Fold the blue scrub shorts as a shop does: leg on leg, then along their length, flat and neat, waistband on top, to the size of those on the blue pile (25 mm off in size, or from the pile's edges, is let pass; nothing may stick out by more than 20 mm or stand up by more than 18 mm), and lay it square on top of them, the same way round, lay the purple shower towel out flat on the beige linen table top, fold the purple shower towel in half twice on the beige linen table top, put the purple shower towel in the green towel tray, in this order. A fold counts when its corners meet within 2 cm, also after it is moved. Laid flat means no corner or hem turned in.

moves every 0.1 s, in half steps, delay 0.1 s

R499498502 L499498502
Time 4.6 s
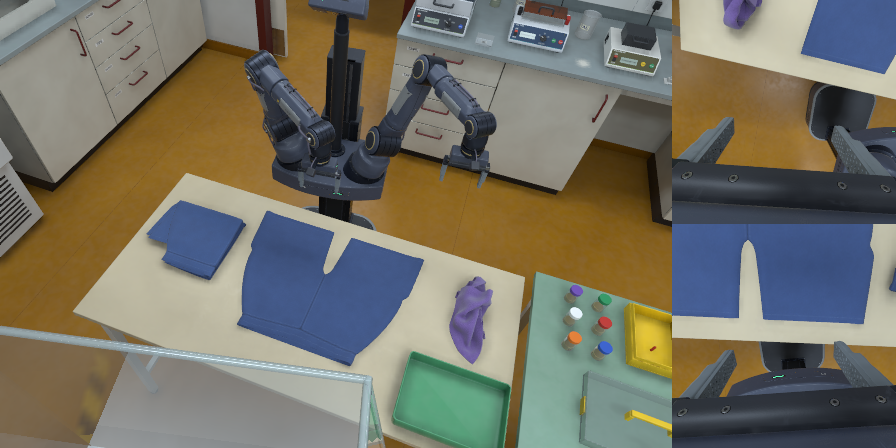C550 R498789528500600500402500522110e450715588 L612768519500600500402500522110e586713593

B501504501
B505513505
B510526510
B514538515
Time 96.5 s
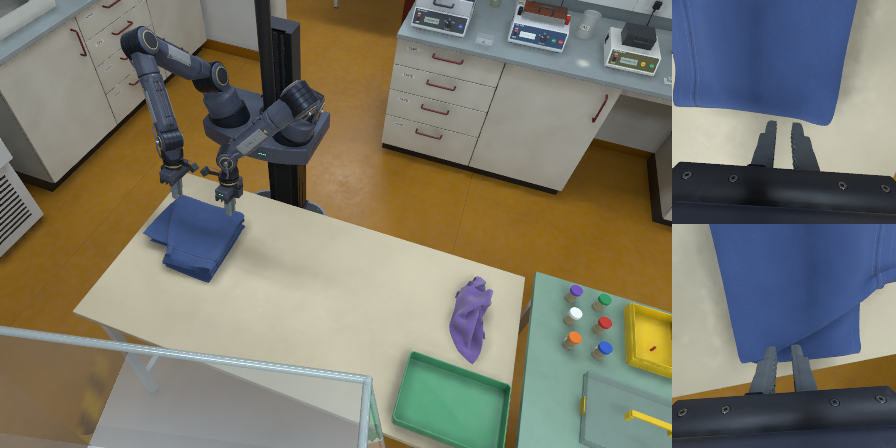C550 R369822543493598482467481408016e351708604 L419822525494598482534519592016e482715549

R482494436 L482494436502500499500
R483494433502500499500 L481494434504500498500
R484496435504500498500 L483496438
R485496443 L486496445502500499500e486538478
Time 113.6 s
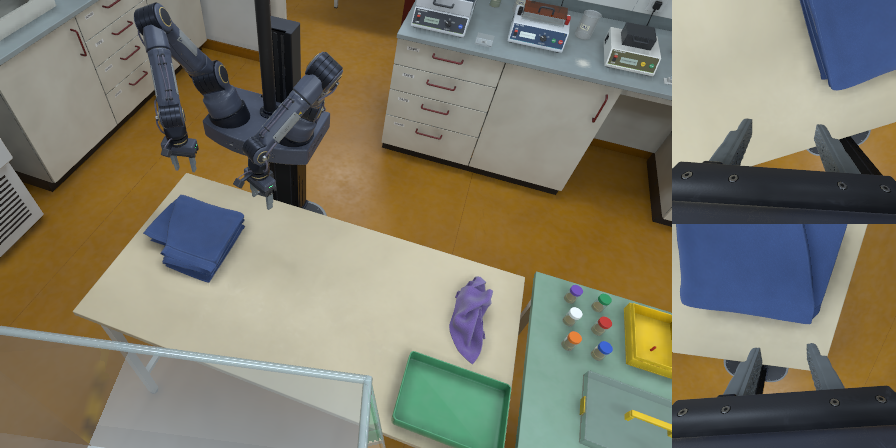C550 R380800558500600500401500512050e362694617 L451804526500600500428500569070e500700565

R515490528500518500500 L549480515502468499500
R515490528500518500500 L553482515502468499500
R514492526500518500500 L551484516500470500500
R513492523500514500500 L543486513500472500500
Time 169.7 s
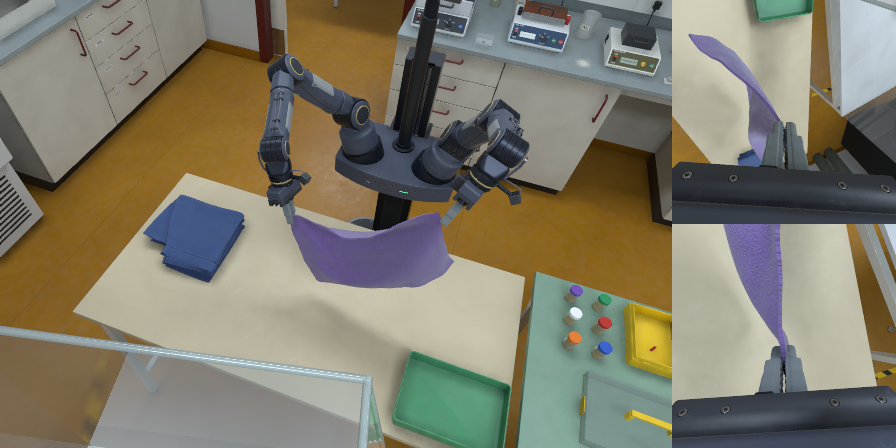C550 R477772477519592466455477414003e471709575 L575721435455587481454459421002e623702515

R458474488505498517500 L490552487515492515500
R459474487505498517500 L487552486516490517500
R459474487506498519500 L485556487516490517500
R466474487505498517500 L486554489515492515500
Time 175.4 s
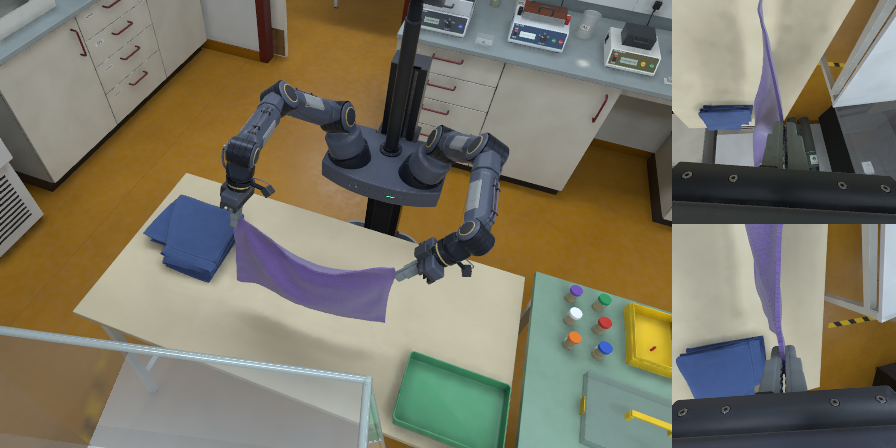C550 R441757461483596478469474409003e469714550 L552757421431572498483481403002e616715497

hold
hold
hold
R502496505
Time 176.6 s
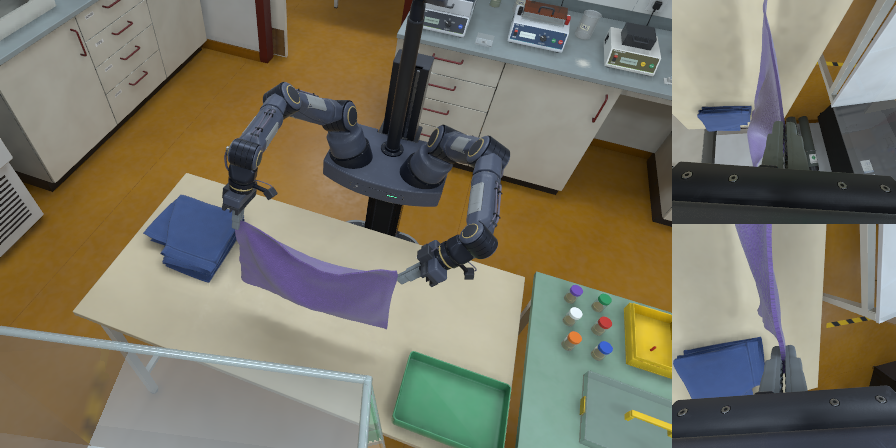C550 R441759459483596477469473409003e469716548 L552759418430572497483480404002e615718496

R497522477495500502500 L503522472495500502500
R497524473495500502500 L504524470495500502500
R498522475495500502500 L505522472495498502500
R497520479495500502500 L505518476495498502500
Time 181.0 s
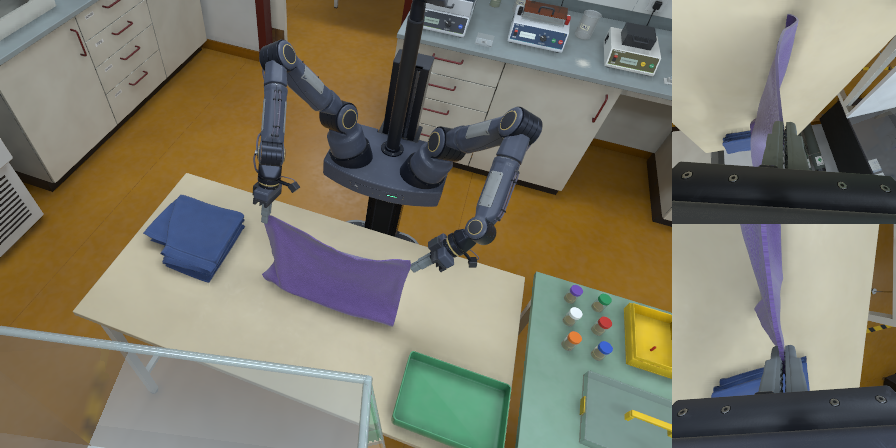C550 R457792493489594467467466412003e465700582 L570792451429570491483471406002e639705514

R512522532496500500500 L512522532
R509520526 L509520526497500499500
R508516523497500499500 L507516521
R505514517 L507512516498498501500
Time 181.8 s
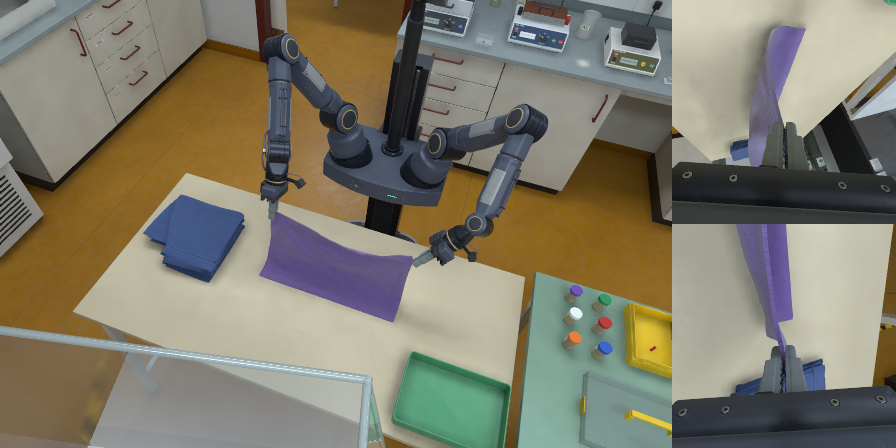C550 R460800503489593464467463413003e467698586 L574800461429570488483467407002e643705517

hold
hold
hold
hold
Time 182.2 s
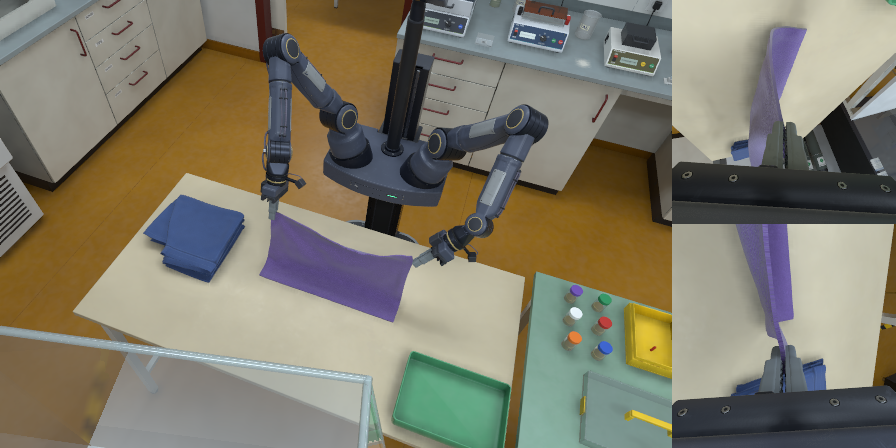C550 R460801503489593464467462413003e467698586 L574801461429570488483467407002e643705517

hold
hold
hold
hold
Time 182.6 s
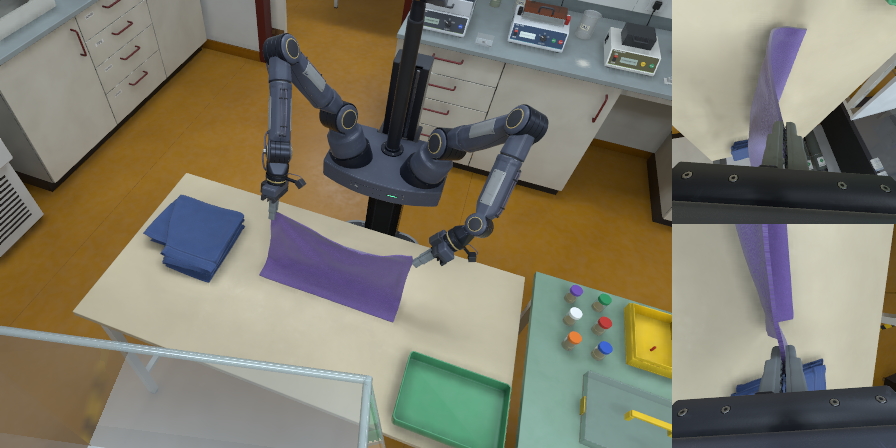C550 R460801503489593464467462413003e467698586 L574801461429570488483467407002e643705517

hold
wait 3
R502500504 L502500504497500499500
R502504505497500499500 L502502505
R505506511 L505506511
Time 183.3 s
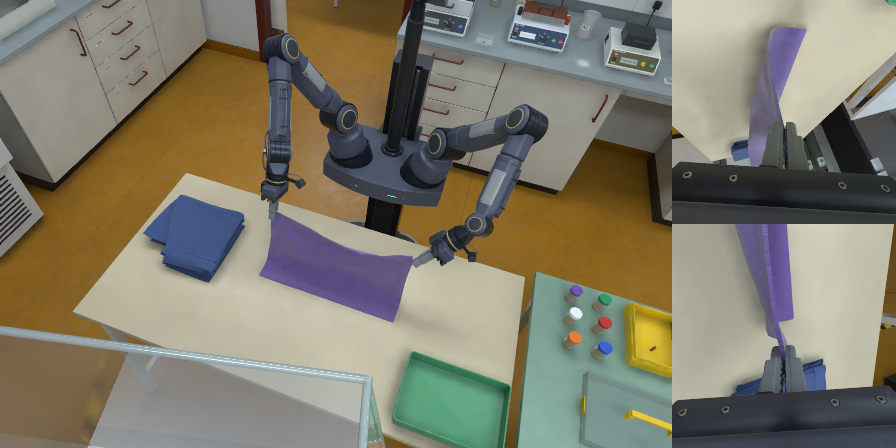C550 R460801504489593464467462413003e467698586 L574801461430570488483467407002e643705517

R505510517497500499500 L505512515496498500500
R507516521496498500500 L507516521
R509522525496498500500 L509520526495500498500
R508526529496500500500 L511526530493500499500
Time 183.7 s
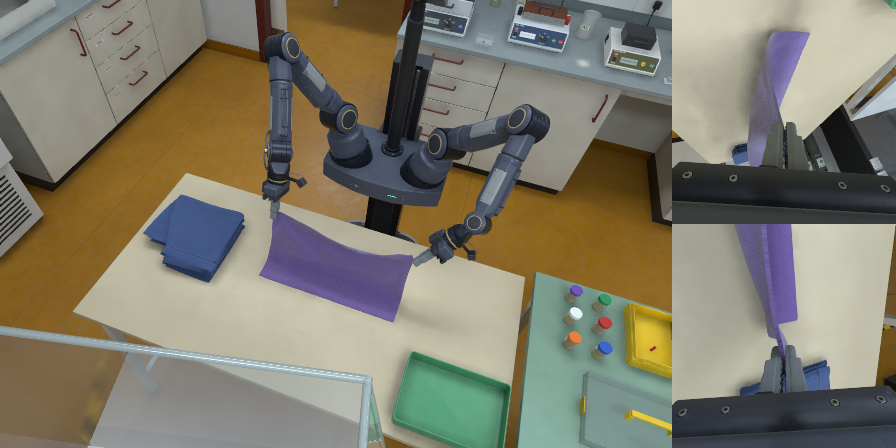C550 R462804507490592462467461414003e467697587 L575804464430570486483465408002e645706518

R511530535493500499500 L511530535493498499500e533518505
R514534537493500499500 L514534537492498497500
R514534537493498499500 L515536539490500498500
R511528530495498498500 L510528533493500499500
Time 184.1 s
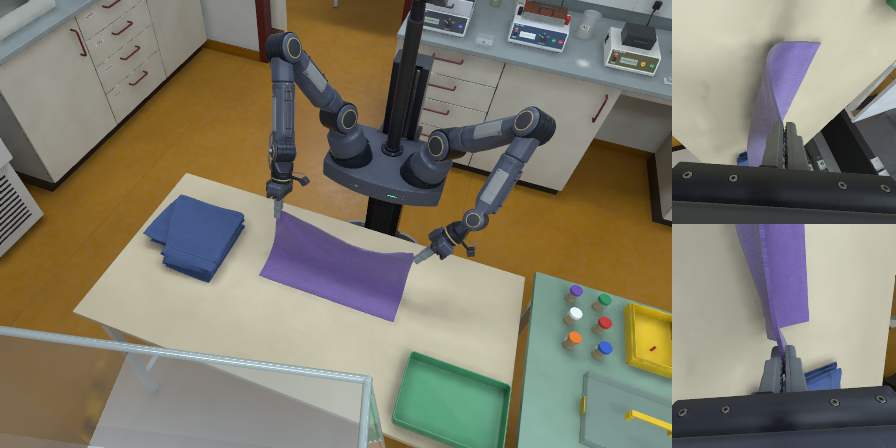C550 R464810513491590458467457416003e469696587 L578811471431570482483460410002e652709519

R508518523497500499500e505498487 L507518521495500498500
R505516517497500499500e491504495 L505516517
R505516517e477514508 L505514517496498500500
R506518519497500499500e464522518 L506516519496498500500
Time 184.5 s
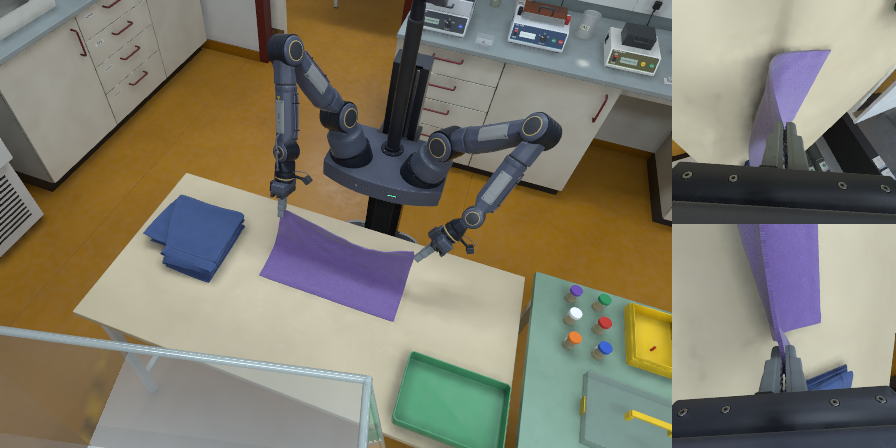C550 R466816519492589455467455417003e470696585 L580816476432570479483457412002e658714519

R508524527496500500500e443536529 L510526528495500498500
R511536535493498499500e425556542 L511536535492500497500
R512538536490498498500 L512540538489498496500
R512540538490500498500e423576554 L513542540489496496500
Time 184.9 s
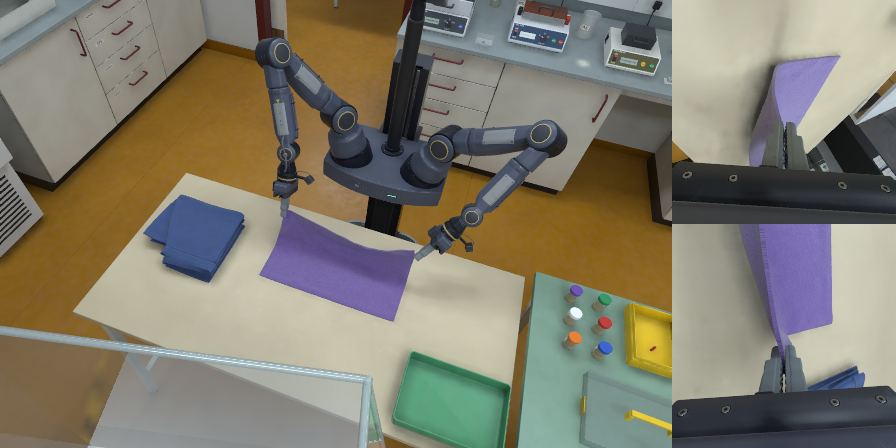C550 R468822524493588453467454418003e458704591 L582822482433570475483453414002e667723521

R512540538490500498500e426586561 L515540539489498496500
R512540536490498498500e432598569 L514540537491498495500
R512542536493498499500e442606576 L512542536491498495500
R512542536493500499500e457610580 L512542536490498493500
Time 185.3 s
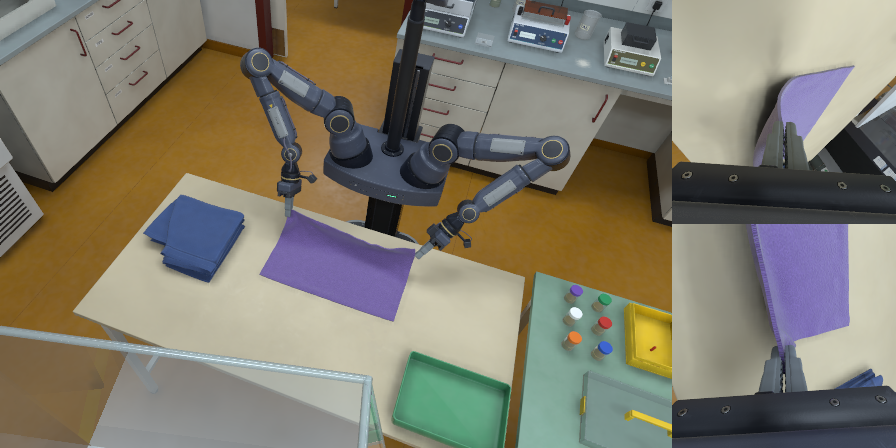C550 R471831532496585447467449421003e442723604 L585831490436570468483447417002e681742527

R511540535493500499500e472602580 L512540532490496493500
R509536531493498499500e487592575 L510536528491496495500
R510534524494498496500e497582567 L509534525494498496500
R508528518495498498500e503568557 L507528521494498496500
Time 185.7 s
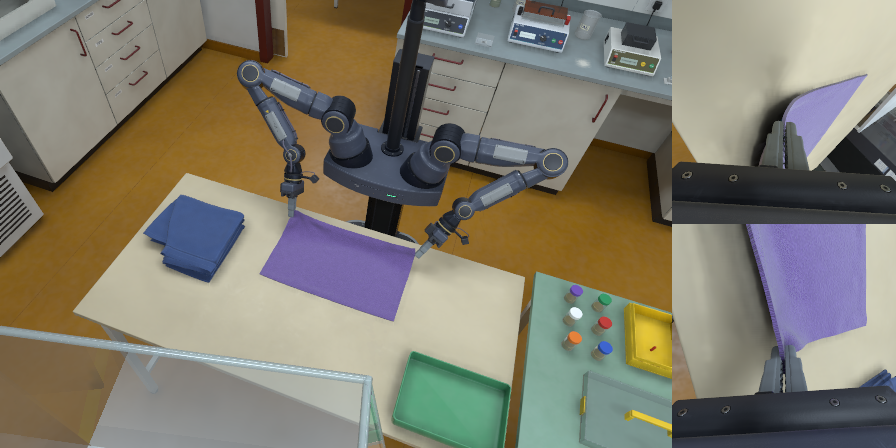C550 R474840539497582443467445423003e436745621 L587840497440570462483442421002e689761536

R505522515496498500500e508554549 L505522515496498495500
R503518512497500499500e508542542 L503516512497498497500
R503512507e506530528 L503512507
R502506505499500498500e505516517 L502506504497500499500
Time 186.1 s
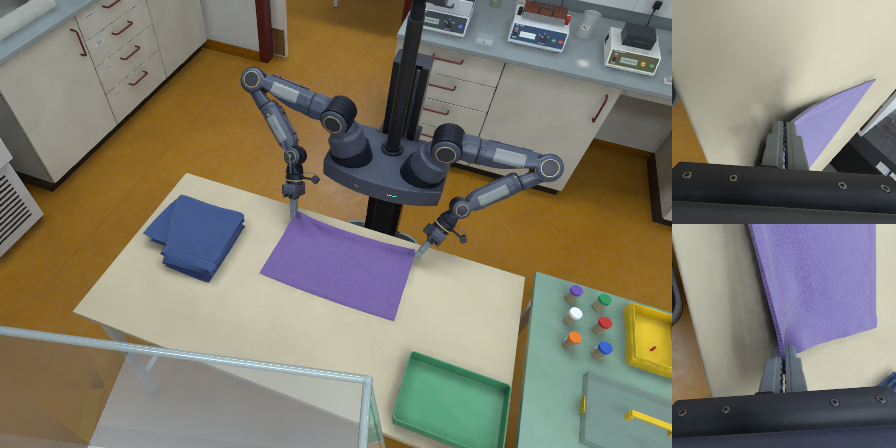C550 R475846542499580440467443425003e437758632 L588846500442570458483439422002e690770542

L501502502
hold
hold
hold
R500500500498500501500
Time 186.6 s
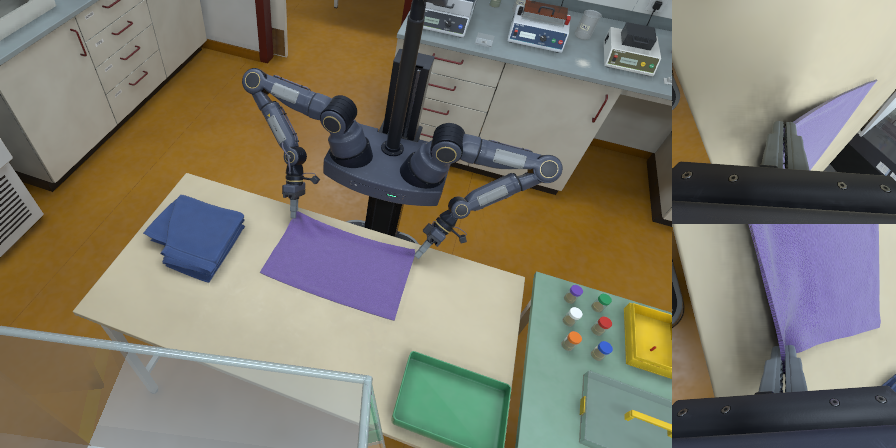C550 R475846543499580440466443425003e438760634 L589847500443570457482439423002e691772543

L502500499
hold
R501498502
hold
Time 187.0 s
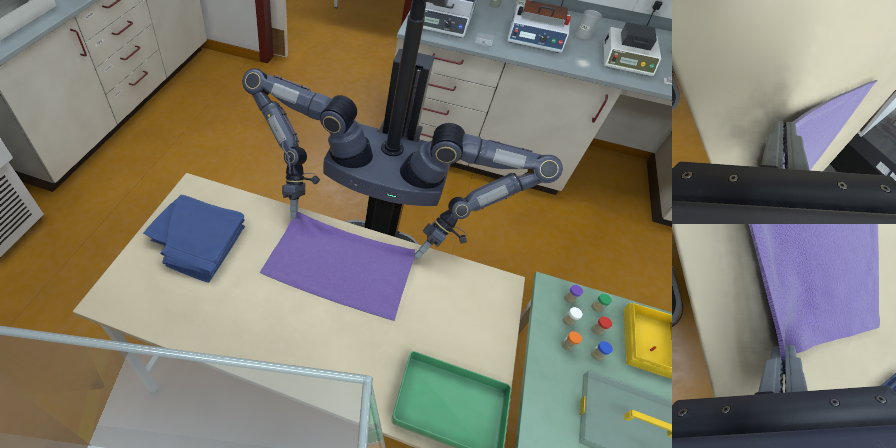C550 R475847543499580440466443425003e438760635 L589847500443570457482439423002e691772543

hold
hold
R500498500500500500519 L500500500500500500520
hold
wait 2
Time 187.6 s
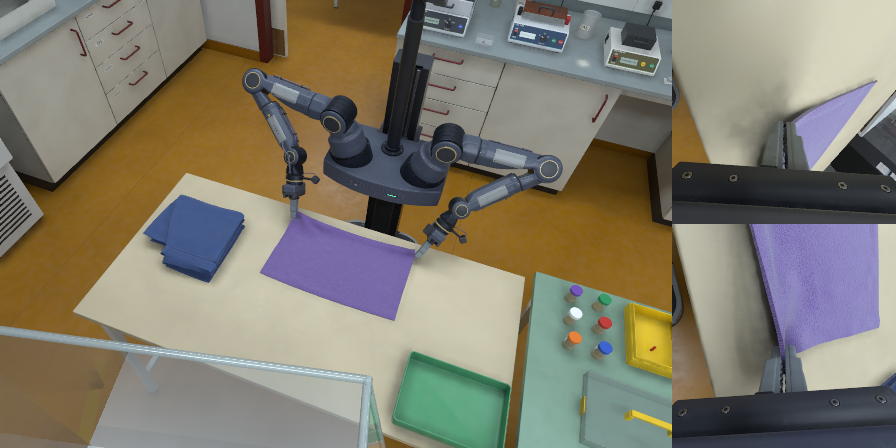C550 R475846543499580440466443425005e438760634 L589847500443570457482439423002e691772543

hold
hold
hold
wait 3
R499500503 L503498501
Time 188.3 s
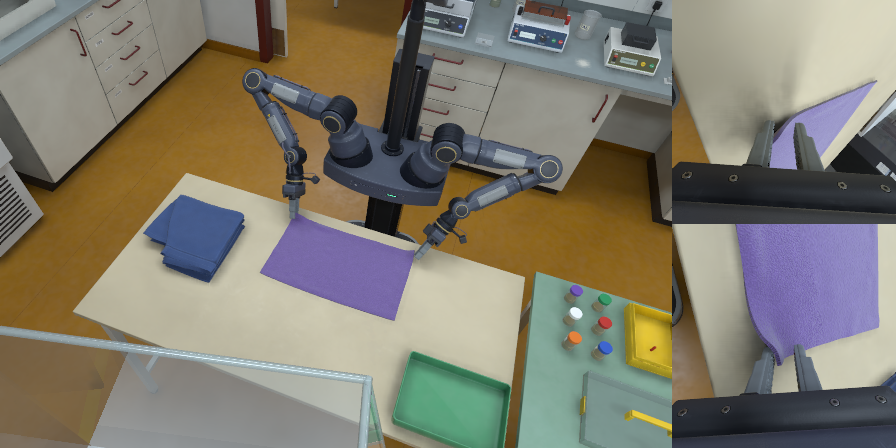C550 R475846543499580440466443425022e438760635 L589847500443570457482439423022e691772543

R495500504e504498509 L506498499
R488500507e508496518 L513500499
R481498511e514494527 L521498497
R473498512e516488530 L530498493
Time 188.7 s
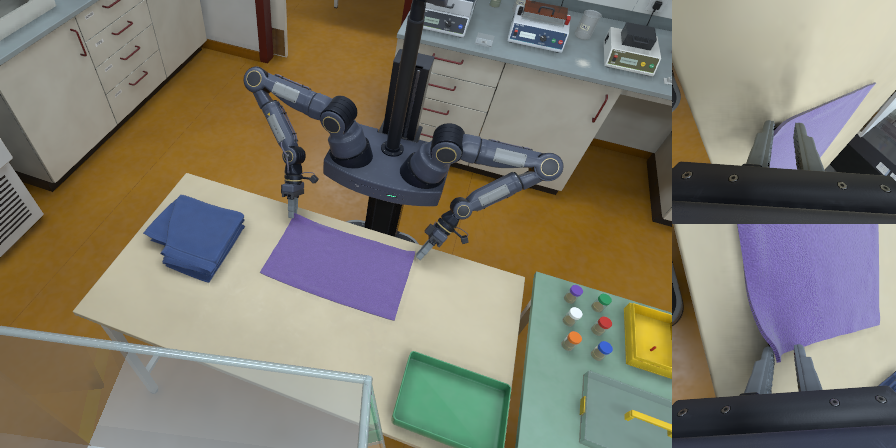C550 R473846544499580440466443425022e439760637 L591847500443570457482439423022e691770543

R467498515e518482525 L535498491
R469496514502500499500e513472514 L531494491502500499500
R474494509504500498500e504462500 L523492492505500496500
R478488501506500499500e497456477 L515488489506498493500
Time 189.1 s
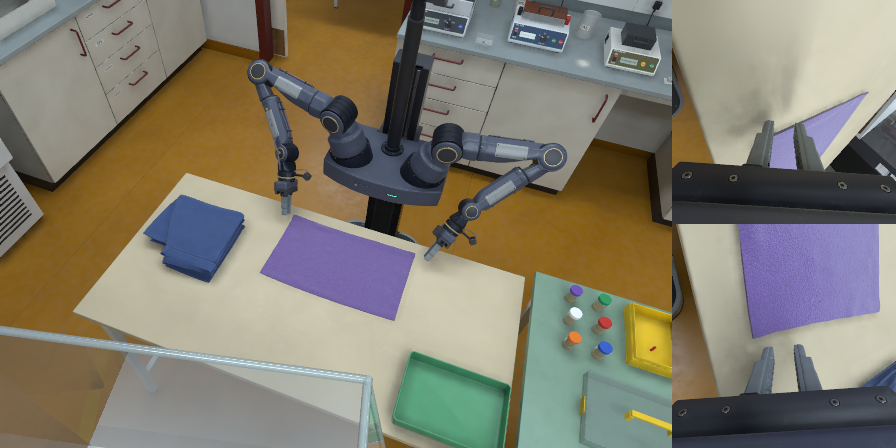C550 R467846547499580440466444425022e443755642 L598846498443571458482440422022e692762546

R482482495511500500500e490442458 L511482484508498492500
R485478491513500499500e491430445 L507476482509498492500
R485472487512500497500e498418435 L506472478509498490500
R487466481510500498500e505412428 L503466477507498490500
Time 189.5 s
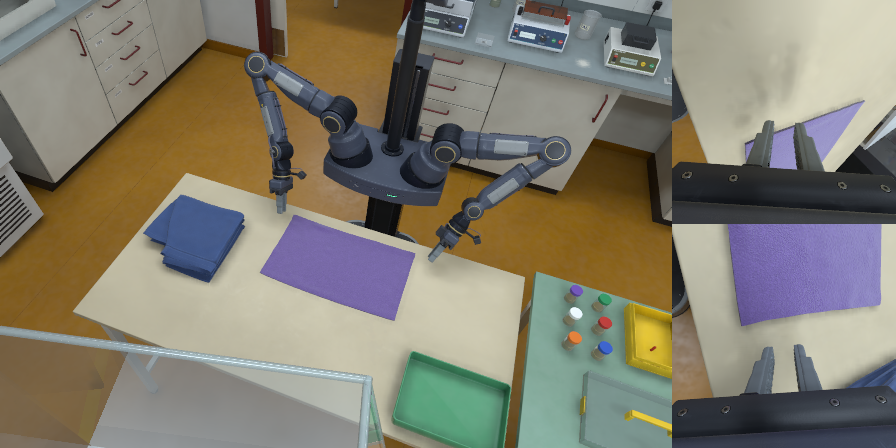C550 R463842546500585447466450420022e441743634 L600841494449577462479446419022e688749538

R488464479510502498500 L501466478508498492500
R492468482508502499500 L497470479506498493500
R495472483506500499500 L496474482504498494500
R496478486504500500500 L499478487
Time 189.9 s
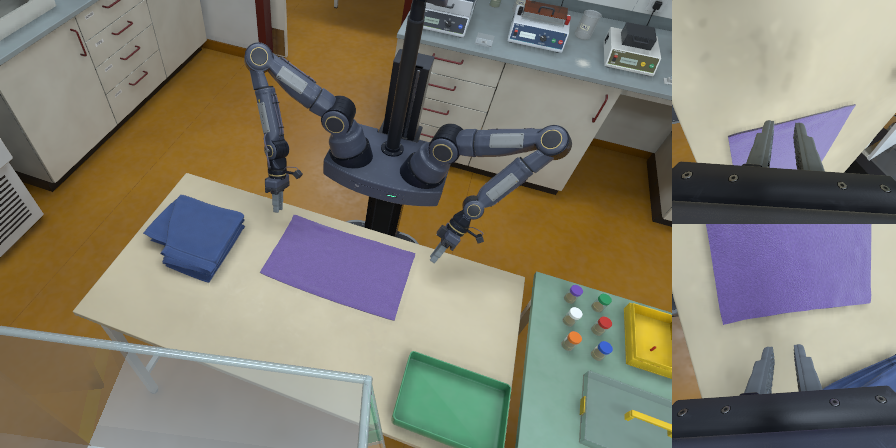C550 R460835541501588453464456418022e444724618 L599835489454582465477451416022e678732529

R498484490 L500484491502500499500
R498492496 L501492497502500499500
L500496500
hold
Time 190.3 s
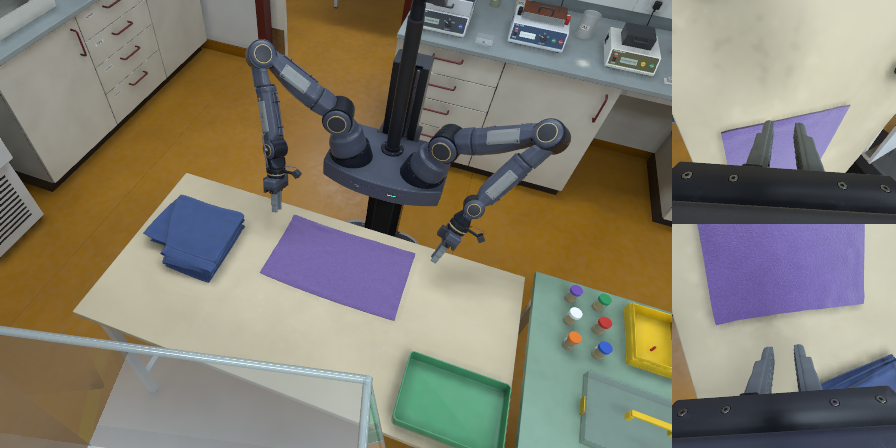C550 R460832539501589454464458417022e447717611 L599832487455583466477453415022e672724527

hold
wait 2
R503500501502500499500
L502500504
hold
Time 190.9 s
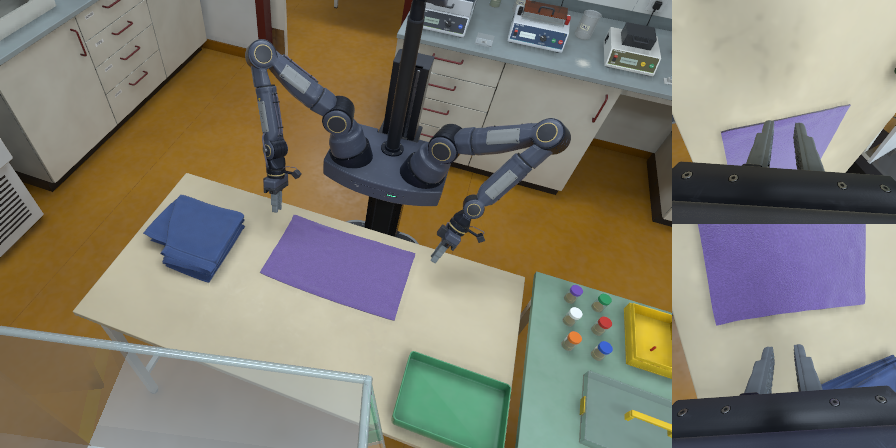C550 R460832539501589455464458417022e447717611 L599832487455583466477453415022e672724527

hold
hold
R500498496500500500520 L497498497502500499520
R499498492503500501500 L492498492501500497500
R496498482504500500500 L487498486502500495500
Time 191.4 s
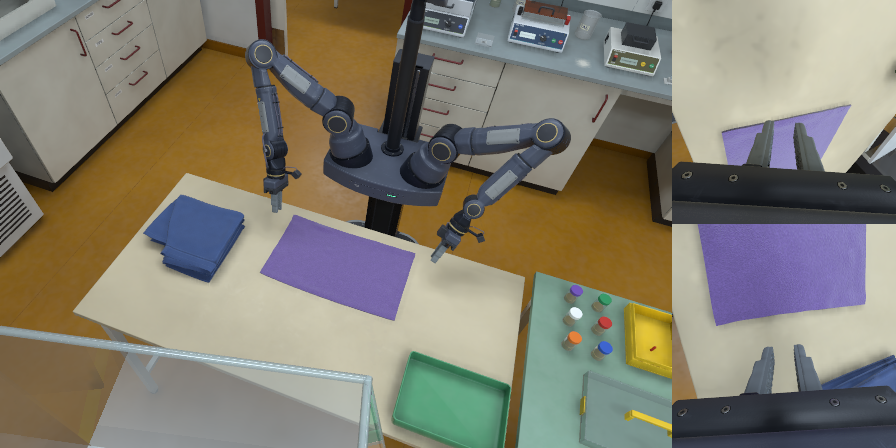C550 R460832539501589455464458417022e447716610 L599832487455583467477453415022e671723526

R497496473507498501500 L482498479506500493500
R495496463509500500500 L474496470507500490500
R494496457512500501500 L468494466509500490500
R496496460510500502500 L474494470509500490500
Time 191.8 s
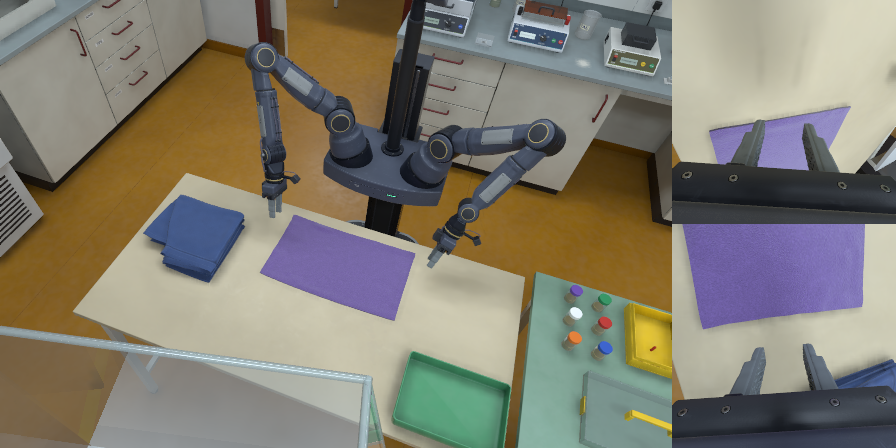C550 R459832533501591460464463414042e449712598 L595832483460586470474458413042e661718518

R499496472506500499500 L480496478505500491500
R498496477506500499500 L481496482504500494500
R498496477507500501500 L481500482506500493500
R498498475507500501500 L480498480506500493500
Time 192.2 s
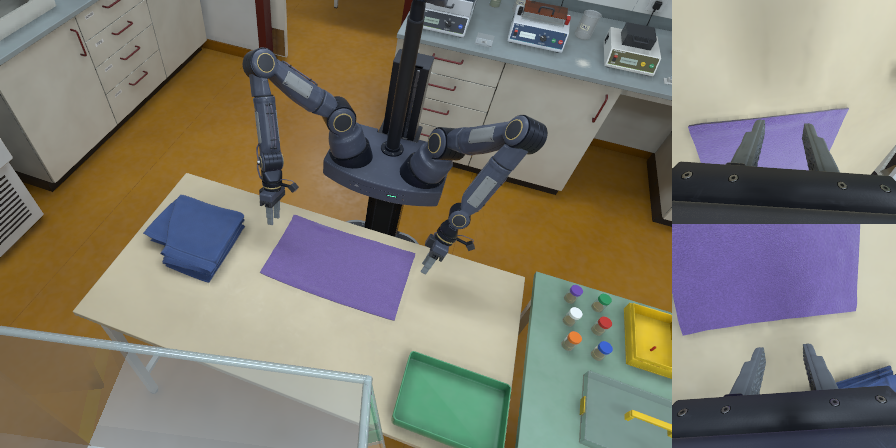C550 R458831525501594466465468412042e448714592 L589831477466590474472464411042e641709511

R498498470506500499500 L479496477504500494500
R499498468509500500500 L477496473505500491500
R498498466509500500500 L477498473506500489500
R497498464509500500500 L475498472506500489500
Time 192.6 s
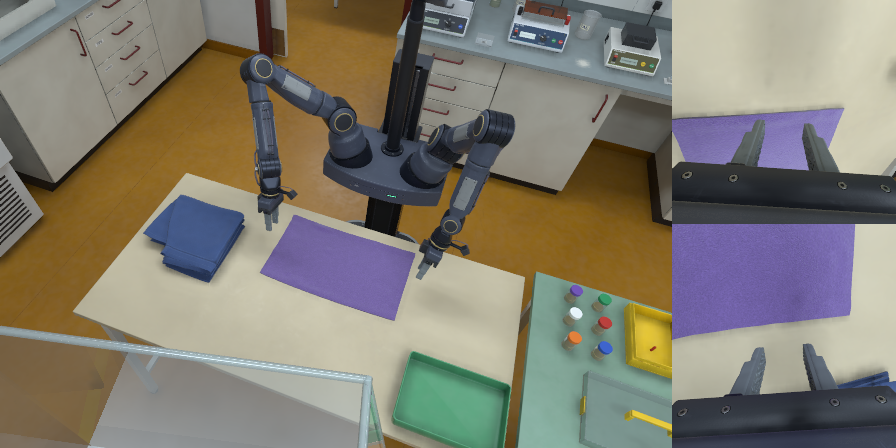C550 R457831518501596472465474410042e447717587 L584831471470593478471469410042e614703509

R497496453512500501500 L469498464510500487500e378514506
R498496440516500502500 L459498452512500484500
R499502433518500501500 L454502446513500481500
R497508434518500501500 L452508447514500483500
